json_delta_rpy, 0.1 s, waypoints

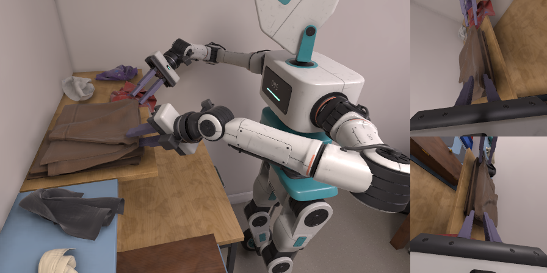R 598 -91 1186, 67 60 -45, 56 0 83, 26. L 598 157 1184, 67 -59 -45, -56 0 -83, 29. Base. Camera 546 756 1575, -18 -81 -55, -98 20 3

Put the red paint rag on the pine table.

{"right": {"position": {"x": -25.2, "y": -0.9, "z": 17.0}, "rotation": {"roll": 0.2, "pitch": -0.1, "yaw": 0.2}}, "left": {"position": {"x": -26.0, "y": 5.5, "z": 15.3}, "rotation": {"roll": 0.0, "pitch": -0.6, "yaw": -0.1}, "grip": 0.24}}
